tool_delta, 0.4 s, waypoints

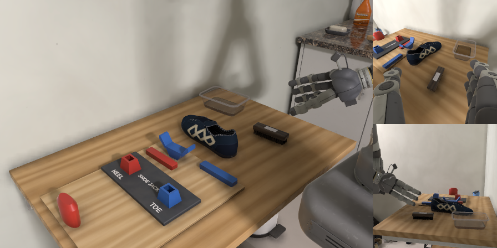R 338 436 919, -86 45 24, 31 9 95, 152, tips 0 -92 176, 30 90 178, 0 90 178, -30 90 178. Base. Camera 588, 0 49 87, 100 1 0

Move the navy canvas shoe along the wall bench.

R541499533488484508477t500515500i500483499m500483499r500483499 B500500500
